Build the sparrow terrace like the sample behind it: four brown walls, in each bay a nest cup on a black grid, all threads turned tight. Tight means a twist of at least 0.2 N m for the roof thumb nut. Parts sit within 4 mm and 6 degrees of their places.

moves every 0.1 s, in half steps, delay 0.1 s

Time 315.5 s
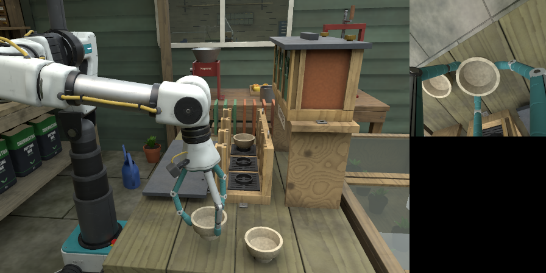C521 R500605391511599499460505592073t500457699i537522699m463522699e403519383

R527382593
R528388601
R530396607
R532400610
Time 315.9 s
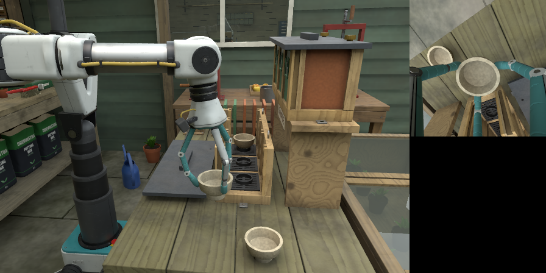C521 R504587404511599499460505592073t500457699i537522699m463521699e408513385

R534404614
R534408616e564454538
R535412618m525486494
R537416621
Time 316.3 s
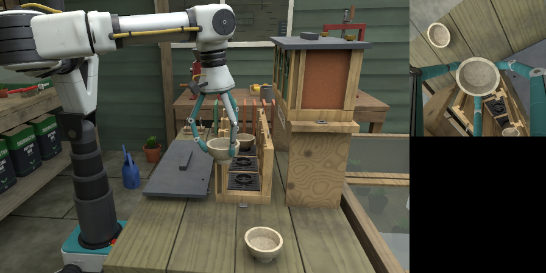C521 R510573422510599499460505592073t500457699i537522699m463522699e418507390

R536422624
R537426628
R538432629
R540440633
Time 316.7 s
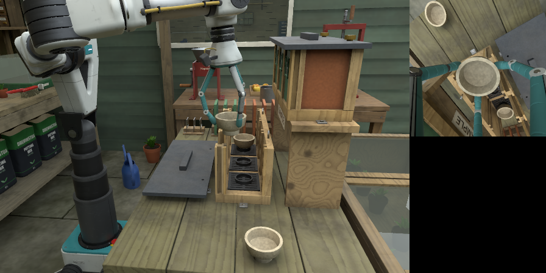C521 R516561441510599499460505592073t500457699i537522699m463522699e429499398

R540452635
R542464639
R541484641e574482586
R539508638e573490589
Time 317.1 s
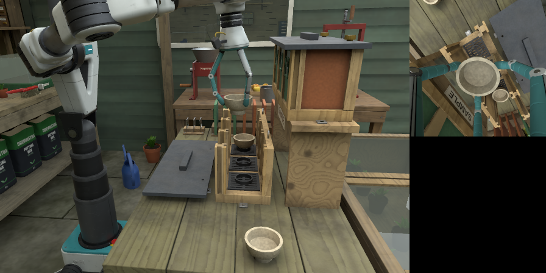C521 R523554462510599499460505592073t500457699i537522699m463522699e442494410

R536542626e564508577
R531574608e556526565
R523606579
R515624555
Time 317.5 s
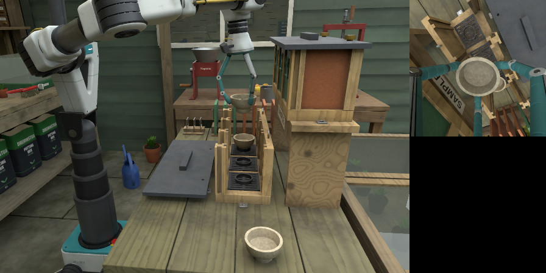C521 R528561481510600498460505592073t500457699i537522699m463522699e452493423

R506636530
R501642517
R499640507
R497632503
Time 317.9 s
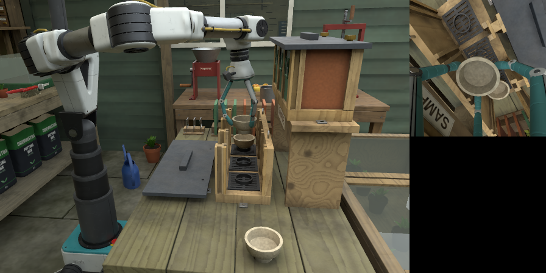C521 R530582486510599499460505592073t500457699i537522699m463522699e457502427

R499610503
R498584501
R497552503
Ri474486494m524484495
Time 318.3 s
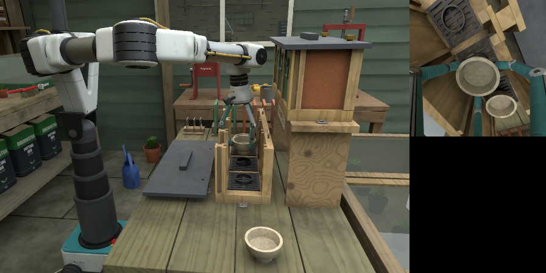C521 R530600486510599499460505591073t500457699i537522699m463522699e459512427

hold
hold
hold
R498506501
R499514498501500502500
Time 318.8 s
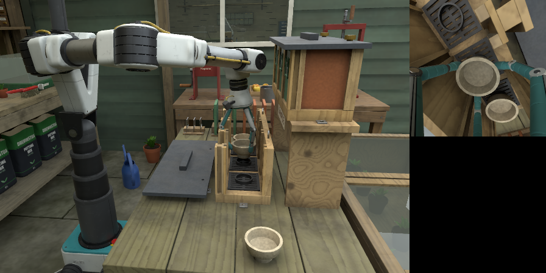C521 R530602486510599499460505591073t500457699i536522699m463521699e459513427

R498522496t500518497m525486494
R499524498
R498522501
R496522502t500514498i481489496m519489496
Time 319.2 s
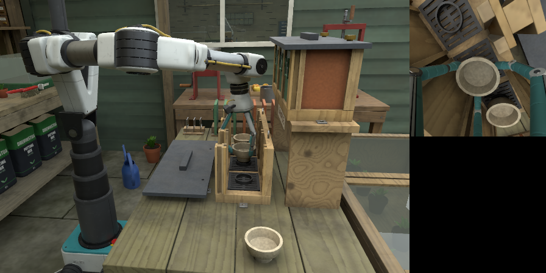C521 R530606485509600499460504592073t500457699i536522699m463522699e459515427

R497516503t500505499i493496499m506496499
R499510503t500499500i501500500m499500500
Rt500499500i501501500m499500500
Rt500499500i501501500m499501500
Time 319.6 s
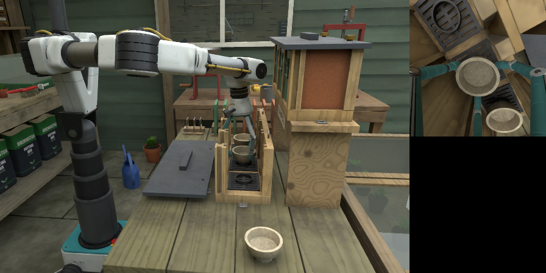C521 R530609486509600499460504592076t500456699i538523699m461522699e459517427

R498500501t500498500i501501500m498501500
Rt500494500i505503500m496503500
Rt500493500i507503500m494504500
Rt500495501
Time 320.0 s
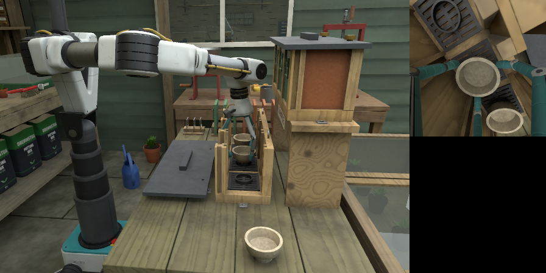C521 R530609485509600499460504592085t500451699i542525699m458525699e459517427

hold
R497494503
R497474503e497486497
R497448503i500500501e497474497
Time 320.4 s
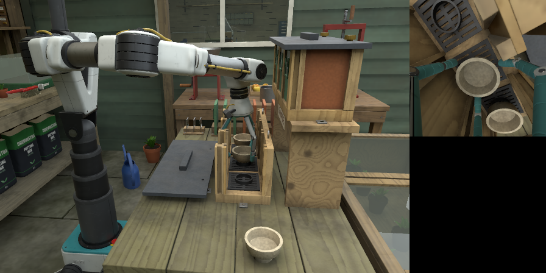C521 R530609485509600499460504592092t500447700i545526699m455527699e459517427

R499412503e494456496
R496384502
R498364496
R497358488
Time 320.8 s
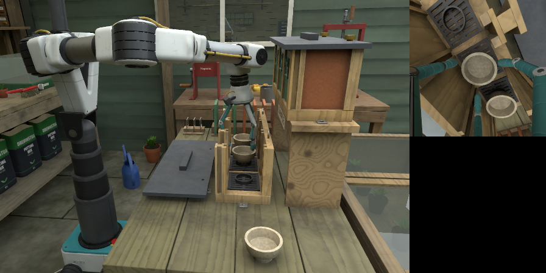C521 R530596485510600499460504592093t500447700i546526700m455527699e458511426

R498368460
R496386430
R497414397
R496440378
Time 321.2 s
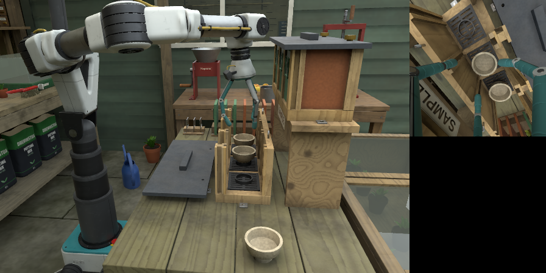C521 R530576479510600499460505592093t500447700i546526700m455527699e455502423

R496464364
R496480358
R497494356e449506441
R497504356
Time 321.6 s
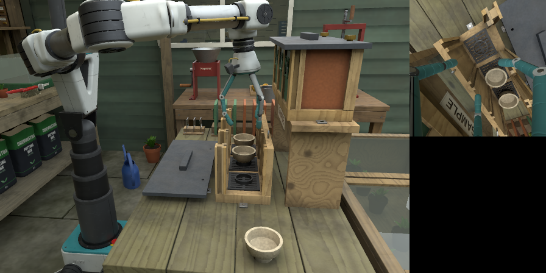C521 R530570457509600500460504591093t500447700i546526700m455527699e447501413

R496514358
R496522358
R496528358
R497534360499500498500
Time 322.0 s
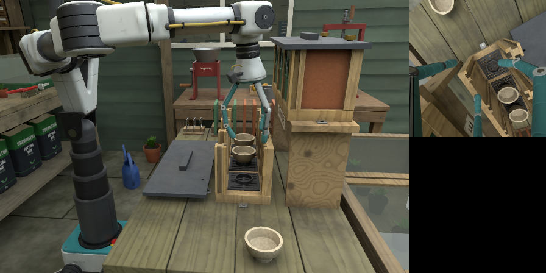C521 R530573435509600500460504592093t500447700i546526700m455527699e440503405

R497538360
R496542363
R496550364
R496556369497500499500
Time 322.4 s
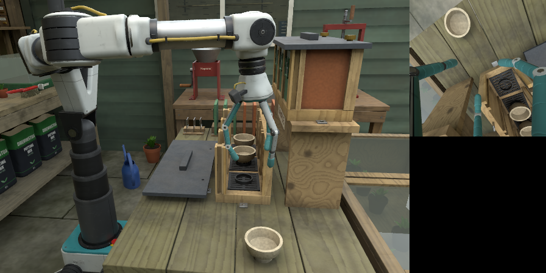C521 R530579412510600500460504591093t500447700i546526700m455527699e434507400

R496566373
R496574380
R496588393
R495596413
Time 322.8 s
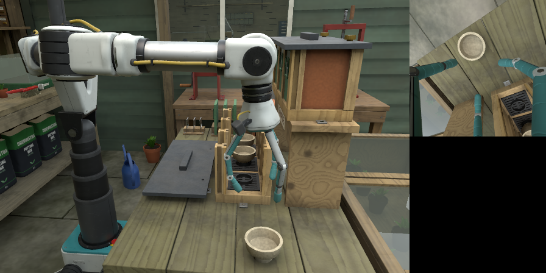C521 R530590392510600500460504591093t500447700i546526700m455527699e432513398

R497592442
R497576468
R498548490
hold
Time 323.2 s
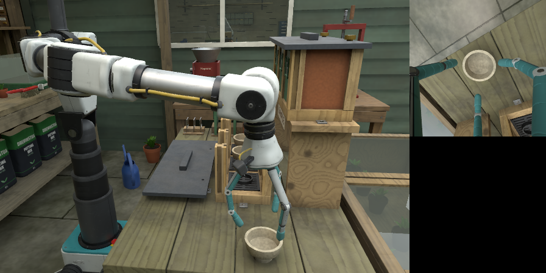C521 R530604382510600499460504591093t500447700i545526700m455527699e434520398

R497506503
hold
hold
R497518503
R495538504
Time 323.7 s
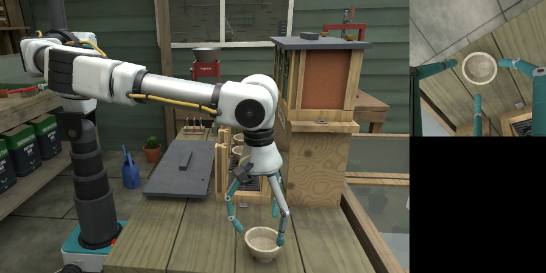C521 R530606382510599499460505591093t500447700i545526700m455527699e434522398

R495556504
R495556504t500503500i498499500m502498501
R497542503499502498500t500508500i493496500m507495501
R497524503t500512500i490494500m510494500
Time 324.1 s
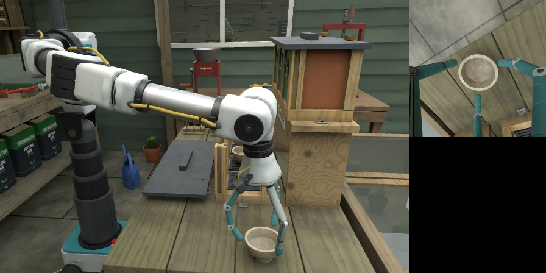C521 R529614382510599499460505591091t500448700i545526700m455526699e434525399

Rt500504500i496498500m503498500
Rt500505499i494496499m506497499
Rt500512498i484491497m516491497
Rt500520496i475485494m526485494
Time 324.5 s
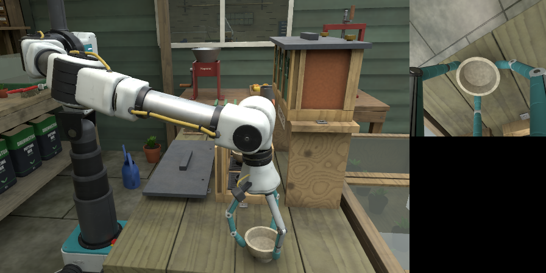C521 R530617383511599499461505592076t500456699i538522700m461522700e434527399

Rt500520496i475485494m526485494
hold
Rt500518497i475485494
hold
hold
R495496504
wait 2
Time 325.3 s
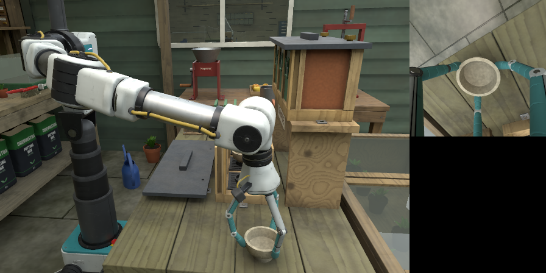C521 R530617383511599499461505592072t500459699i537522699m463522699e434527399

hold
hold
R497472503
R497444508e499474498
R496408526
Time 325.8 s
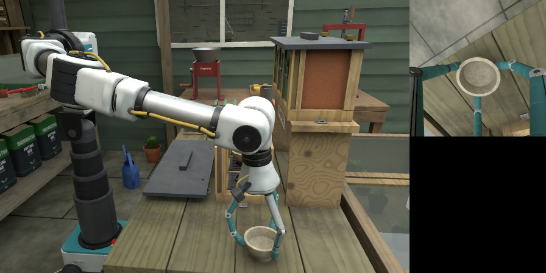C521 R529617383511599499461505592072t500459699i537522699m463522699e434526399

R494382548
R494372572
R494374587
R493380601
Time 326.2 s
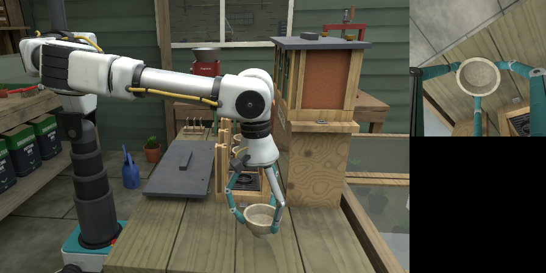C521 R529602388511599499461506592072t500459699i537522699m463522699e432518397

R494386607
R492390614
R492394619
R492398623e518454521
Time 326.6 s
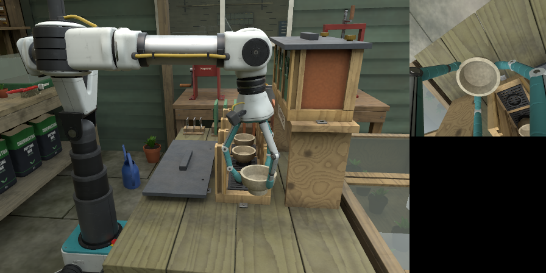C521 R528584404511599498461506592072t500459699i537522699m463522699e431510397

R493404625e522454525
R492410628e525458528
R491414632e527460532
R491422637e531462537
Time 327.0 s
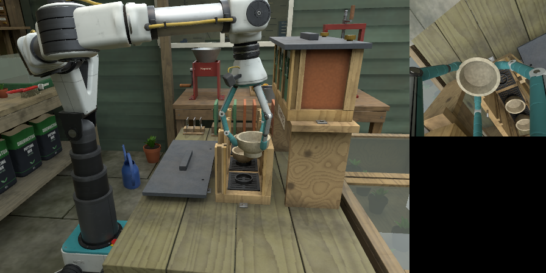C521 R528569423511599498461506592072t500459699i537522699m463522699e433503400

R493436640
R493472636
R494512622
R494568587
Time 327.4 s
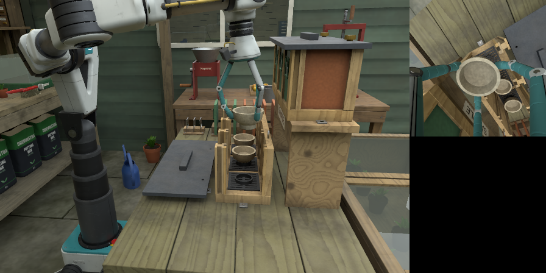C521 R527559444511599498461506592072t500459699i537522699m463522699e439497407

R494608548
R495636519
R496646506
R496644502e505562491
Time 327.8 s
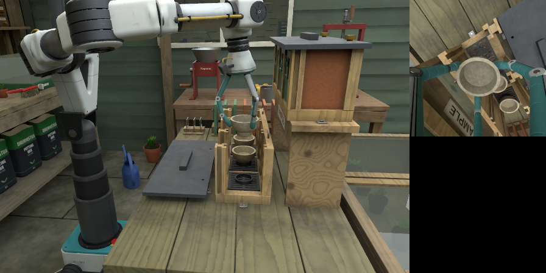C521 R526573455511599498461506592072t500459699i537522699m463522699e443502409

R496636502e507554497
R496614502
R496590502
R499556503
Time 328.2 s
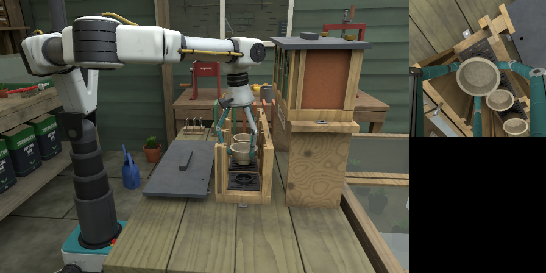C521 R526595455510599499461505592072t500459699i537522699m463522699e444510408

hold
Ri474486494m526485494
hold
hold
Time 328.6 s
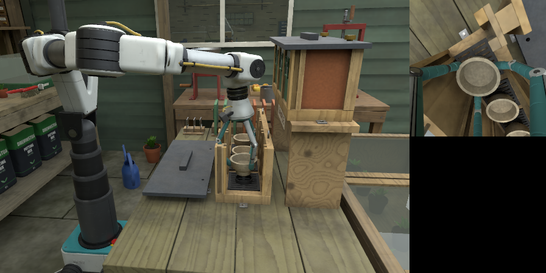C521 R526602455511599499461505592072t500459699i537522699m463522699e445513408

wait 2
R498504501
R499514498
R501522497501500502500
R499524498
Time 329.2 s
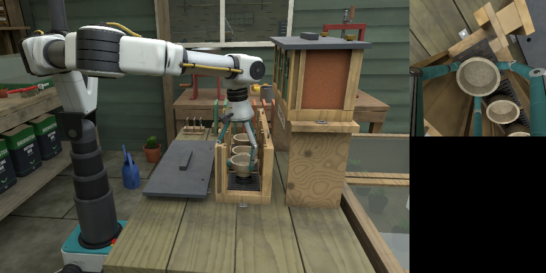C521 R527603454511599499461505592072t500459699i536522699m463522699e445514408

R498524501
R499522503t500513498i481489496m520489496
R499516503t500504499i494496499m507496499
Rt500499500i501500500m499500500
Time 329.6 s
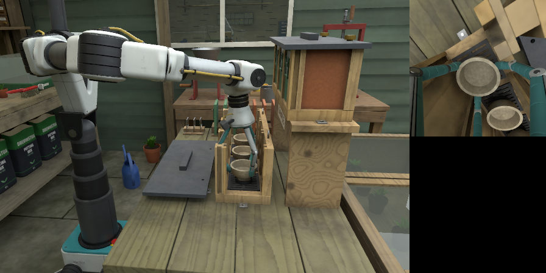C521 R527608454510600499461505592072t500459699i537522699m463522699e445516409

Rt500499500i501501500m499501500
Rt500499500i501501500m499501500
Rt500498500i501501500m498501500
Rt500494500i504503500m495502500
Rt500491500i507504500m494504500
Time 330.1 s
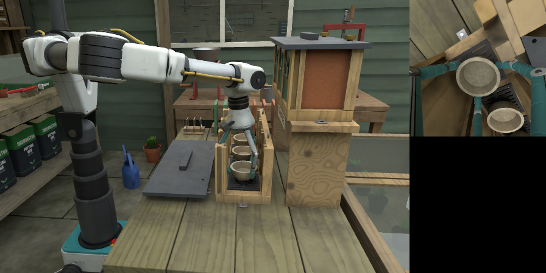C521 R527609454510600499461505592079t500455699i539524699m460523699e445517409

Rt500494501i506502500m495503500
Rt500497501
hold
R498500501
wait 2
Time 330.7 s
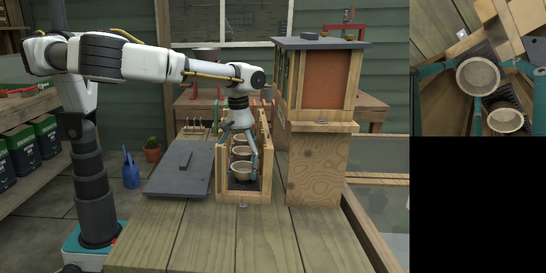C521 R527609454510600499461505592093t500447700i546526699m454527699e445517409

hold
hold
R499476503
R497450503
R493414503501500502500
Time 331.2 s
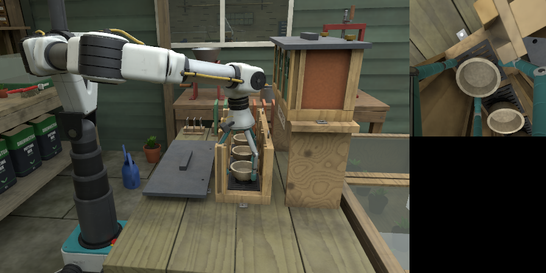C521 R527609454510600499461505592093t500447700i546526699m454527699e445517409

R486386504500500504500
R482368503501500508500
R478360505500500511500
R474360505500500511500e493442505
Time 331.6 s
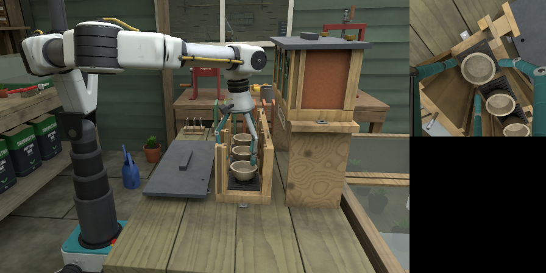C521 R526594454508600500461504592093t500447700i546526699m454527699e444511408

R472364506500500511500e495440509
R475386507499500509500e494452507
R478412505499500509500
R486446504
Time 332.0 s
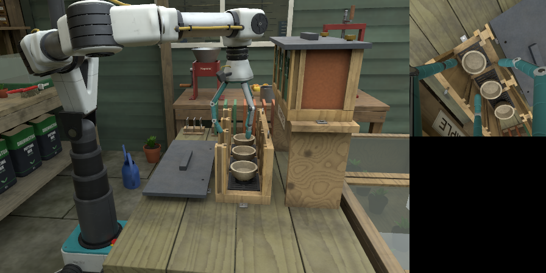C521 R521573454503600500460501592093t500447700i546526699m454527699e443502409

R493470503
hold
hold
hold
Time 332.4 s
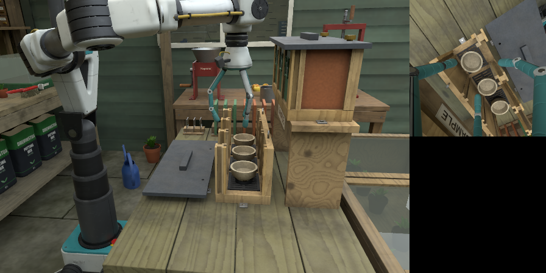C521 R520567455500600500460500592093t500447700i546526699m454527699e443499409

R488486514
R474474526
R451466549
R430464569
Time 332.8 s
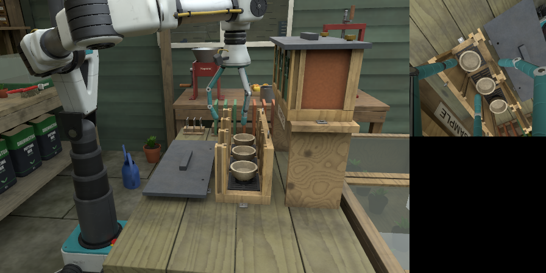C521 R518565457500600500460500592093t500447700i546526699m454526699e443498409

R416474584
R413484587
R427498575
R446510556
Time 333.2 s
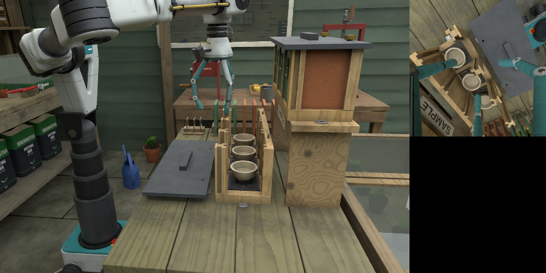C521 R506561469501600499460501592093t500447700i546526699m454527699e441496409

R467512534
R481508517
hold
hold
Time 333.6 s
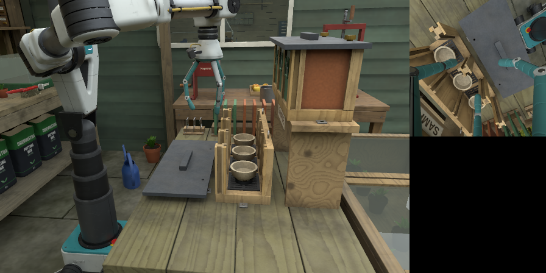C521 R501563474500600499460501592093t500447700i546526699m454527699e441496409

hold
hold
B501503500
B503510500
B506521500
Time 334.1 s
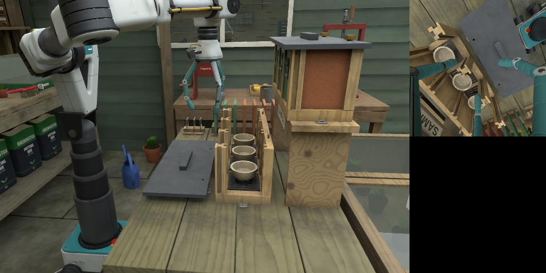C521 R500563474500600500460500592093t500447700i546526699m454527699e441496409

B509533500
B511544500
B514553500
B516559500
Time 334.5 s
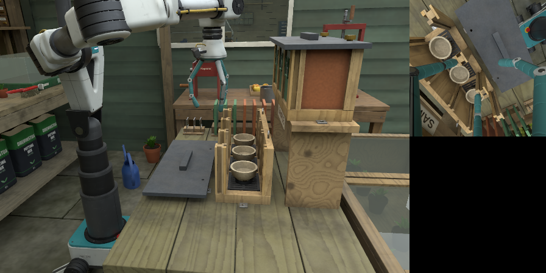C521 R505563485500600500460500592093t500447700i546526699m454527699e446496422

B517563500
B517565500
B518565500
B518564500
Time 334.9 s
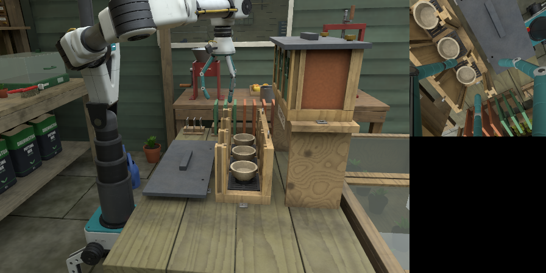C521 R514563512500600499460501592093t500447700i546526699m454527699e455496447

B516560500
B514555500
B513547500
B511538500
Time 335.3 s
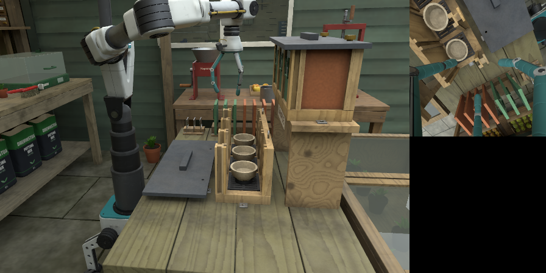C521 R523563537500600499460501592093t500447700i546526699m454527699e463496471

B507527500
B504516500
hold
hold
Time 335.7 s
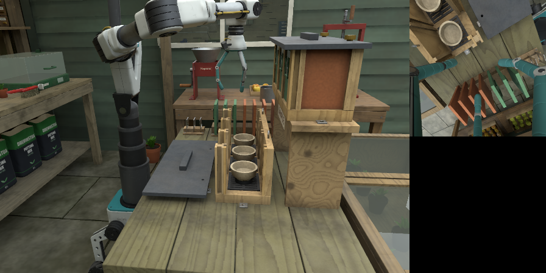C521 R528563550500600499460501592093t500447700i546526699m454527699e467496482

hold
hold
hold
hold
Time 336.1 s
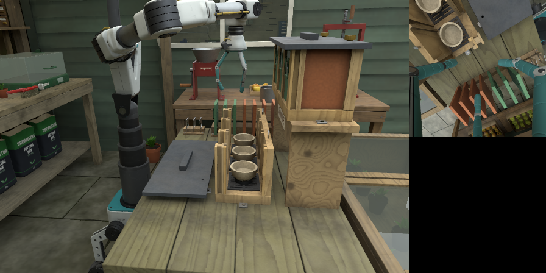C521 R527563547500600500460500592093t500447700i546526699m454527699e467496482

hold
hold
hold
hold
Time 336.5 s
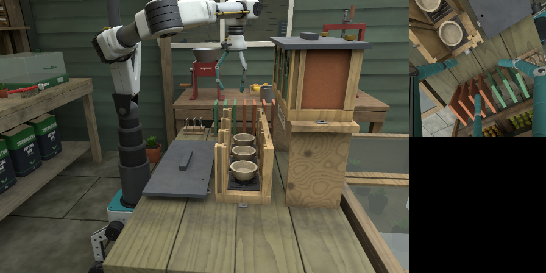C521 R528563549500600500460500592093t500447700i546526699m454527699e468496483

R512486512498490501500t500504500i496498500m504497500
R527474523496478502500t500510500i491495500m509495500
R550472540494466501500t500512500i489494500m511494500
R566480552492458501500t500512500i490494500m510494500
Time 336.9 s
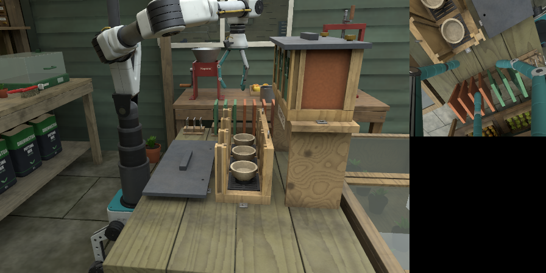C521 R530561550500600499455501589078t500455700i539523699m461523699e469495485

R576492561492454501500t500512500i490494500m510494500
R581502563493452503500t500512500i490494500m510494500
R583510562493450503500t500512500i490494500m510494500
R583516562493450503500t500504499i496498499m504498499
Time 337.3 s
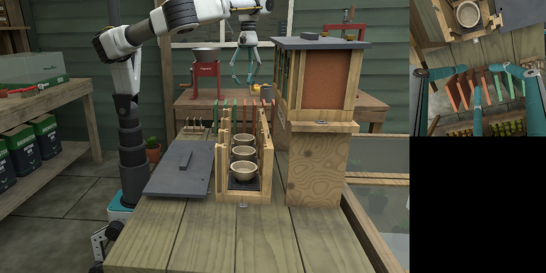C521 R542560558499600495434503575047t500471700i526515699m474515699e479494497

R581520561493450503500t500514496i483490495m517490495
R581522561493452503500t500502500i497498500m503498500
R581526561493452503500t500507499i492496499m508496499
R581528561493450503500t500495502i505503503m494503503
